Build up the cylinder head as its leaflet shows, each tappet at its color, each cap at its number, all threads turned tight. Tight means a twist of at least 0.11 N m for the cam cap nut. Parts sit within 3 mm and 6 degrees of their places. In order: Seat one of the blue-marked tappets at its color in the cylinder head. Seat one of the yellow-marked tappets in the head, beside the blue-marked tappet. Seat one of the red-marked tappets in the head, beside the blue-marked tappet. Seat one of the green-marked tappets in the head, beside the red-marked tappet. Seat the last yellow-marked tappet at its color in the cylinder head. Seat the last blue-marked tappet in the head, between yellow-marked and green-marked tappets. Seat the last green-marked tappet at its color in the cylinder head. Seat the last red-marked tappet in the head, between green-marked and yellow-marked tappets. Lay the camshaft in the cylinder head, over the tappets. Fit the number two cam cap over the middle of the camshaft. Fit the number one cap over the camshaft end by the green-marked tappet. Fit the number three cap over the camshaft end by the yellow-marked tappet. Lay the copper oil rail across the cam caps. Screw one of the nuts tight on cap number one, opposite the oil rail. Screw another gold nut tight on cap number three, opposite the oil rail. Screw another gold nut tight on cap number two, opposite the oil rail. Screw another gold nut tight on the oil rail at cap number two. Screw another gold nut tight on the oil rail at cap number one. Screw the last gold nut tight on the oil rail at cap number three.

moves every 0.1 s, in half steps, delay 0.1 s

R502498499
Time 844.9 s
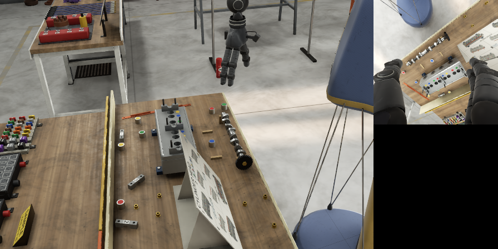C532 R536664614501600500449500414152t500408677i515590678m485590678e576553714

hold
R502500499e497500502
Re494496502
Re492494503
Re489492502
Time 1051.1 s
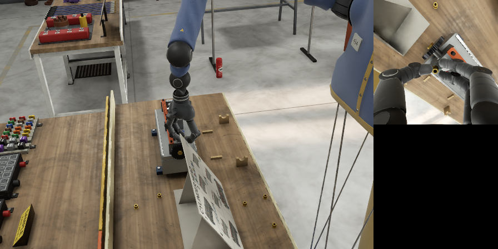C532 R481723589500600500424500565012t500482659i515516660m485517661e514566666

Rt500501500i500499500m500499500
R503496498500504500500t500505500i500495500m500494500e500514507
R503496498500508500500t500505500e502524518
R502498499500512500500t500505500i500495500m500494500e503532522
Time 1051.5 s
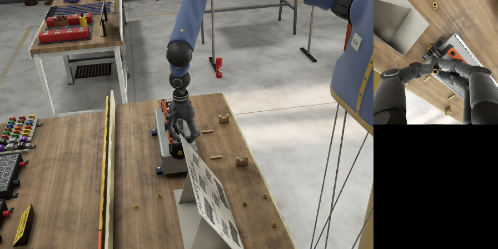C532 R481723588500600500425500567006t500485659i515513660m485514661e514567666

R500498500500518500500t500499500i500495500m500499499e503534522
R501498502500530500500t500500499i500499500m500498498e504540524
R501498502500544500500t500503497i500499498m500496497
R501498502500568500500t500506496i500498498m500494497
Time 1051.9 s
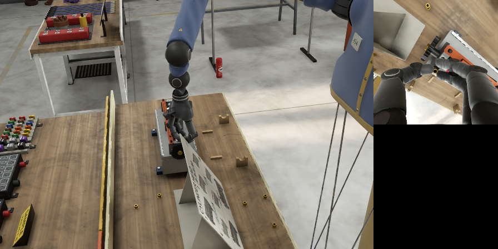C532 R481723589500600500439500579004t500485659i515509660m485513660e515573671

R501496504501588502500t500508496i500496498m500493497
R502498506501598502500
R503498505500600500500m500492496e507524522
R506498506498600501500m500491496
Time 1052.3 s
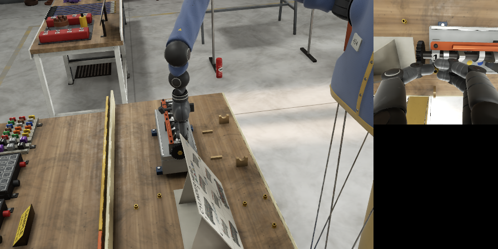C532 R481723590500600500500500600001t500486659i515506658m485513661e516579675

R508498505501598502500
R508498505500596500500e506522517
R509498503500596500500
R510498501500596500500
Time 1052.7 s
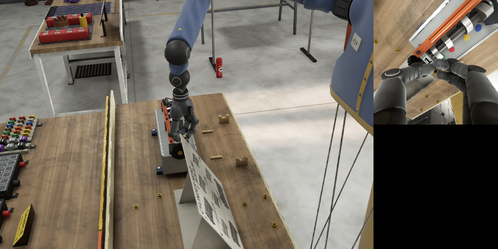C532 R481723592500600500567500574001t500486659i515505658m485513661e517584679

R510498501500594500500
R512498500500594500500e505522511
R512498497500594500500e504516509
R511498495500594500500e504518509
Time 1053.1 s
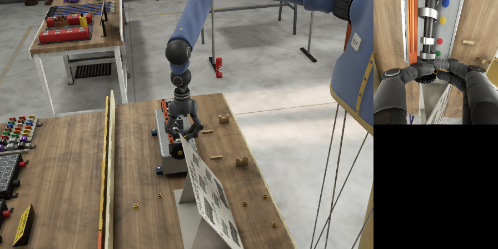C532 R483723592500600500599500512001t500486659i515505658m485513661e519589682

R510498493500594500500e503520508
R510498493500594500500
R509498492500594500500
R508498490500594500500e500520500
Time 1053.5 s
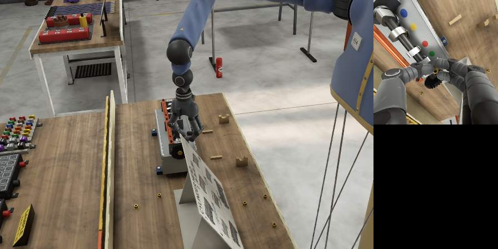C532 R484723592500600500583500444001t500486659i515505658m485513661e519592684

R508498490500594500500e500518500
R505498490500594500500e500518500
R505498490500594500500
R502498489500594500500
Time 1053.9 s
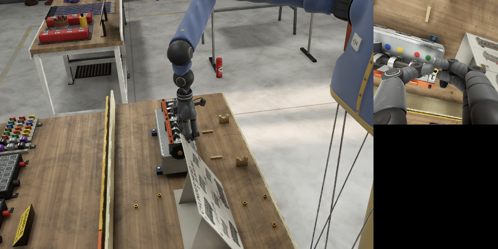C532 R485723591500600500526500404001t500485659i515505658m485513661e519596684

R501498490500594500500e497520499
R501498490499594503500e497514499
R498498489499594503500e500518500
R497498492500594500500e500522500
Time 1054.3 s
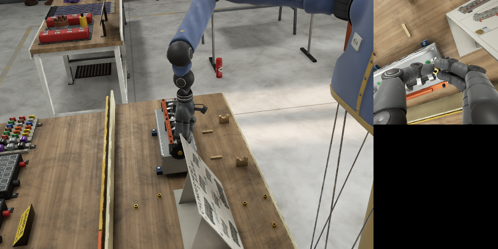C532 R485723589499600500457500410001t500486659i515505658m485513661e519599684

R497498492500596500500
R496498493498598501500e500516500
R494498494498598501500
R495498496500598500500
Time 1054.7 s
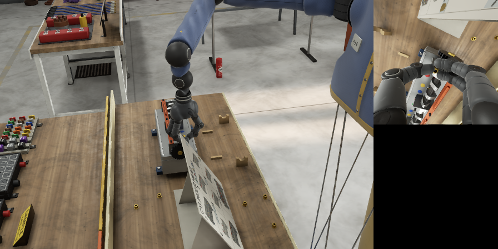C532 R484723588500600500408500461001t500485659i515505658m485513661e519603683

R496498498500574500500
R499498498500532500500
hold
R503498498501500502500
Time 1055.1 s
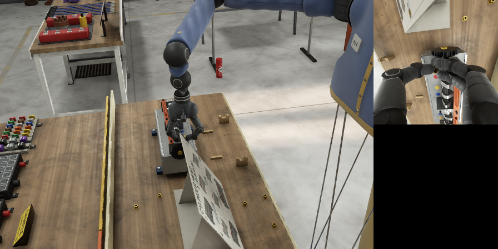C532 R483723588501600500400501503001t500486659i515505658m485513661e519606683

hold
hold
R502498499498496501500e501492502
R503498498500478500500t500503498m500496498e497472495
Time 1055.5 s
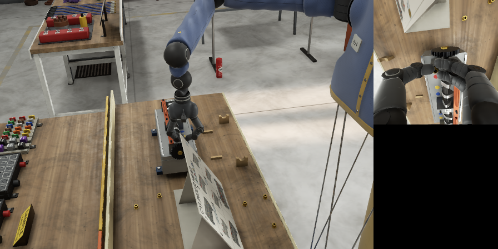C532 R483723588500600500400500502001t500486659i515505658m485513661e519606683

R506498498500456500500t500499500m500501500e493464493
R506498498500432500500t500498500i500502500m500502500
R509498499500414500500t500497500i500503500m500503500e501486504
R507494500500406500500t500496500i500505500m500504500e500480500
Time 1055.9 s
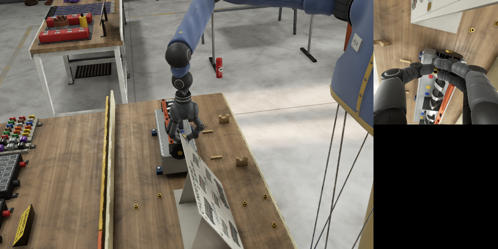C532 R483723588500600500407500464003t500484659i515506658m485514661e518600682

R508498502502402499500i500507501m500503500
R508496502502404499500t500499500i500507502m500501500
R508498505500404500500m500499499e503484505
R506498506500402500500t500501499i500503501m500499499
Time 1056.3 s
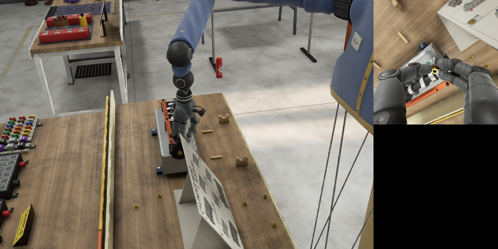C532 R485723589500600500454500411012t500481659i515514659m485517661e518596682

R503496505500402500500i500502501
R503498505502404499500e501486502
R501496504502408499500e501492502
R501496504502410499500
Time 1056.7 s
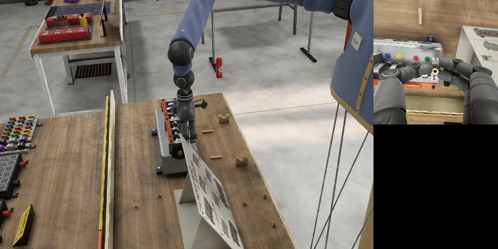C532 R485723590500600500525500403012t500482658i515516660m485517660e518592682

R501496504500410500500
R499498503500406500500
R498498504500404500500
R497496502500404500500e498482494
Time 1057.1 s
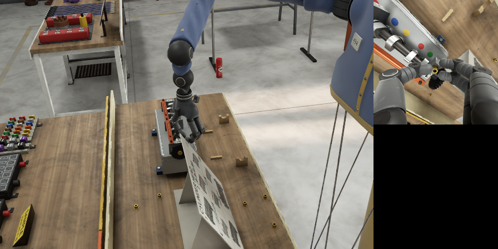C532 R484723591500600500581500441012t500482658i515516660m485517660e519591683

R496496501500404500500
R496496501501404502500
R496498501501404502500e496482491
R496498498502404499500
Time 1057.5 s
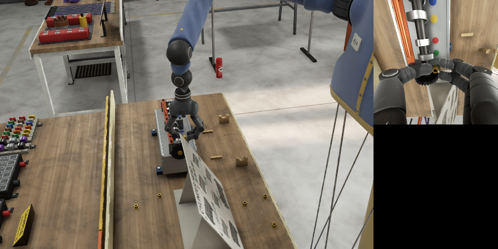C532 R483723592500600500600500510012t500482658i515516660m485517660e518587681

R495496496502404499500
R498498494500404500500e495480484
R498496494500404500500
R498494494500404500500
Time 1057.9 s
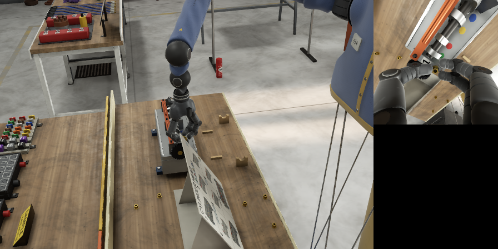C532 R482723592500600500568500573012t500482658i515516660m485517660e517581678

R497496492500404500500
R499496491500404500500e494480483
R502498492500402500500e493476478
R502496492500400500500
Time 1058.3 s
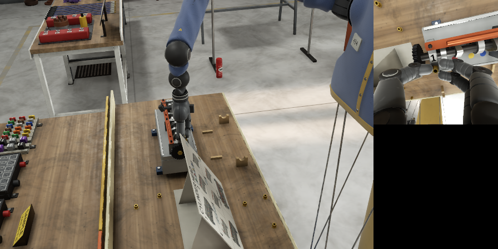C532 R481723590500600500502500600012t500482658i515516660m485517660e515577674

R503496491500400500500
R505496492501400502500e494480480
R507498493500410500500e494478476
R504496495500446500500e497488488
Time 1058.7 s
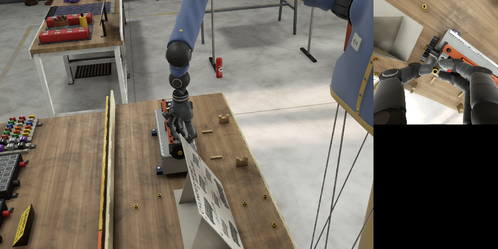C532 R481723589500600500434500575012t500482658i515516660m485517660e514571670

R503496498500482500500
hold
hold
hold
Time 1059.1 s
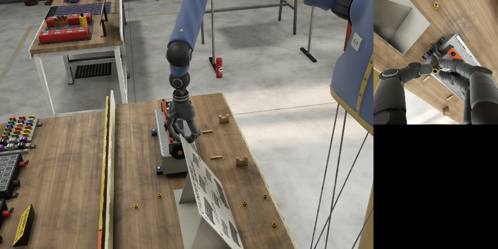C532 R481723589500600500423500564012t500482658i515516660m485517660e514569668

R502498496t500501500i500499500m500499500
R502498496500504500500t500505500i500495500m500495500e500514507
R502498499500508500500e502524513
R503498501500512500500t500504500i500495500m500495500e503528519
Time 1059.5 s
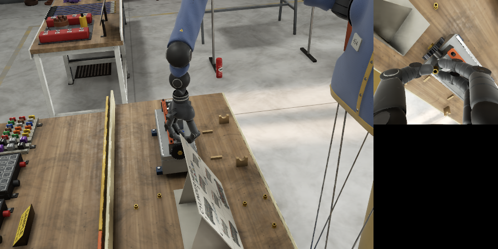C532 R481723588500600500424500565006t500485658i515513660m485514660e514570668

R502498499500518500500t500499500i500495500m500499500e502532518
R501498502500530500500t500500499i500499500e505552530
R501498502501544502500t500503498i500499499m500497498
R499498503501568502500t500506497i500498498m500494497
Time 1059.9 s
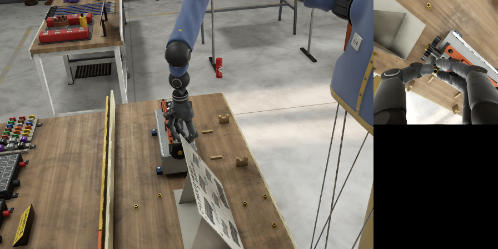C532 R481723589500600500438500578004t500484659i515509660m485513661e515577673

R499498503500588500500t500508496i500496497m500493496
R502498506500596500500
R503498505500598500500t500508496i500497499m500492496
R504498507501598502500
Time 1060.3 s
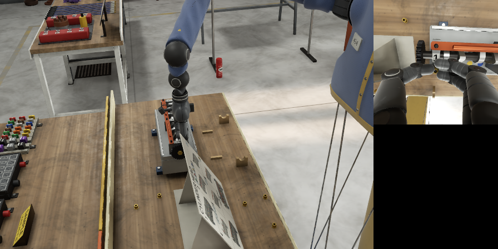C532 R481723590500600500497500600001t500486659i515506657m485513661e516583677

R506498506501598502500e508524519
R508498505498598501500e508522516
R509498503500598500500e506520513
R509498503500596500500e507524514
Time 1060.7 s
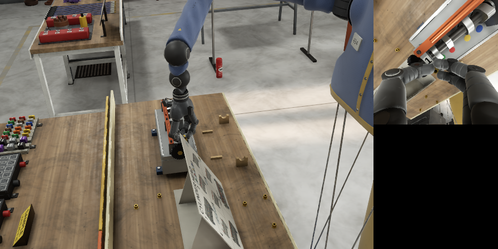C532 R481723592500600500566500575001t500486659i515505657m485514661e518588681

R510498501500594500500e507526514
R512498500500592500500e506520513
R511498498500590500500e501502502
R511498498500586500500e501504502
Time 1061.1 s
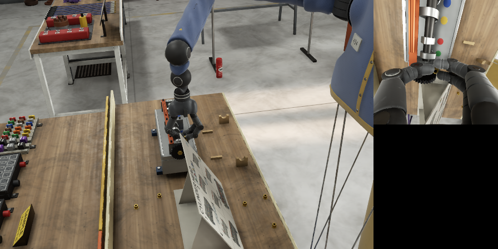C532 R482723592500600500599500515001t500486659i515505657m485514661e519592684

R511498495500588500500e501514502
R510498493500592500500e501522502
R510498493500594500500e501520502
R509498492500594500500e501522502
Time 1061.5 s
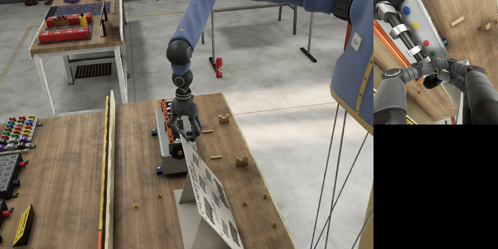C532 R484723592500600500586500449001t500486659i515505657m485514661e519594684

R508498490500594500500
R508498490500592500500e501520504
R505498490500592500500e498518501
R504498488500594500500e500518500
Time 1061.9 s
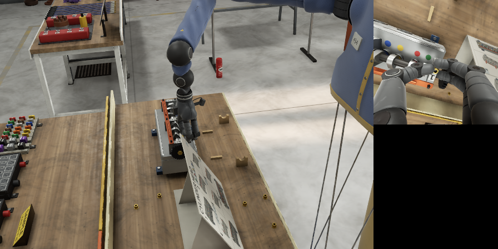C532 R485723591500600500533500406001t500486659i515505657m485514661e520598685

R502498489498582501500
R502498492500546500500
R502498496500514500500
R502498496
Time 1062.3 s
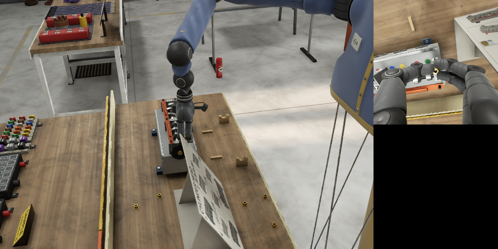C532 R485723590500600500486500401001t500486659i515505657m485513661e519600684

hold
R502498496500502500500t500510493i500498499m500490495
R501498494500512500500t500515489i500494496m500485492
R501498494500522500500t500516489i500493496m500484492
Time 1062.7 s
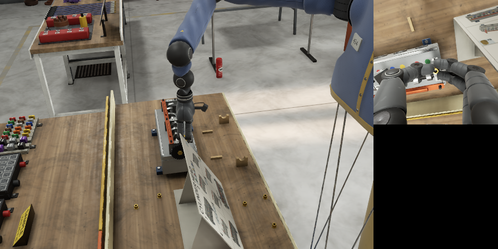C532 R485723590500600500484500401000t500486659i515504657m485514661e520601684

R501498494501528502500t500517488i500494497m500483491
R501498494501530502500e499498498
R500498493500530500500t500518488m500482491e494482494
R500498493500530500500
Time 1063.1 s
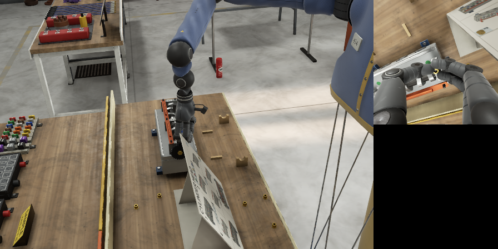C532 R485723589500600500463500407000t500486659i515500655m485514661e519601684

R500498493500532500500e497490495
R498498494500530500500
R498498494500526500500
R499498496500524500500
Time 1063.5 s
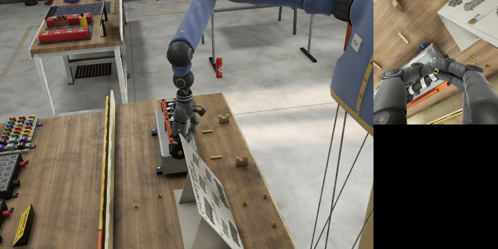C532 R485723589500600500443500418000t500487659i515500655m485514661e519598683

R499498496500524500500
R498498494500524500500
R498498494500524500500e497502499
R499498496498524501500
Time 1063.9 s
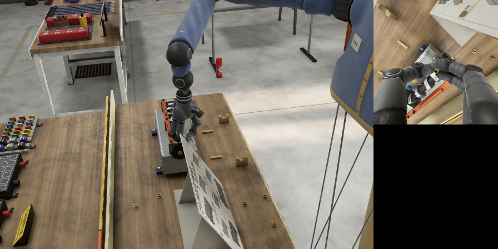C532 R484723589500600500429500430000t500487660i515500655m485514661e519599683

R499498496498524501500
R499498496500524500500
R498498494500524500500
R498498494501526502500
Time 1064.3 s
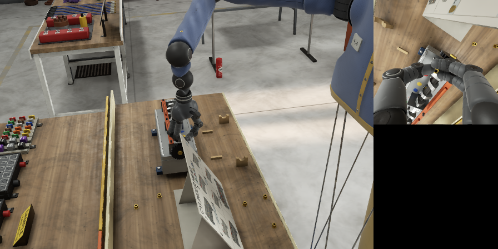C532 R484723588500600500417500444000t500487660i515500655m485514662e519600683

R498498494501526502500
R498498494500524500500
R499498496500524500500e500502500
R503498498500496500500
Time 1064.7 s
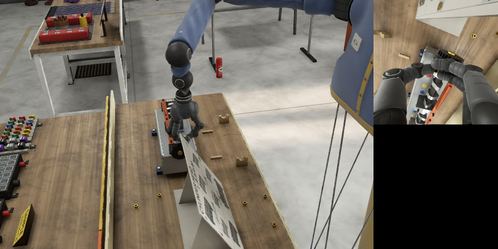C532 R484723588500600500408500460000t500487660i515500655m485514662e519601683

hold
hold
hold
hold
R501498497500512500500e499490498
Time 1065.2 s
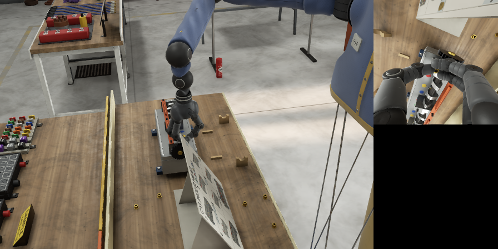C532 R484723588500600500410500457000t500487659i515500655m485514662e519601683

R501496497500522500500e497478495
R501498497500516500500
hold
hold
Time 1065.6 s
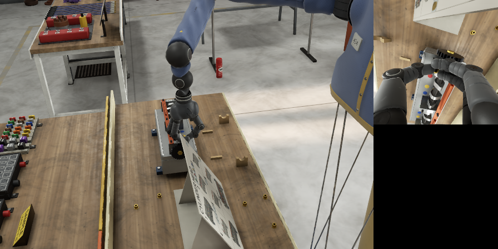C532 R484723588500600500406500466000t500487660i515500655m485514662e518598682

R502496499t500513491i500497498m500485492
R502494499t500505498i500499500m500495498
R502492499t500499500i500501500m500501500
R502490499t500498500i500502500m500502500
Rt500496500i500504500m500504500
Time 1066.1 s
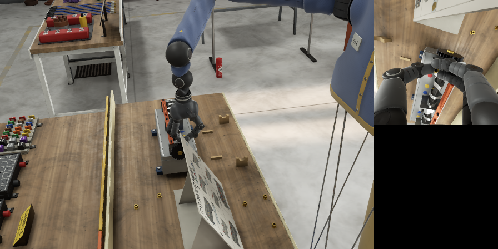C532 R484722588500600500406500466000t500486660i515501656m485514662e518597682

R502496496t500493499i500513501m500507499
Rt500496499i500514503m500503499
Ri500511504m500500499
R503494498t500498500i500508503m500500499
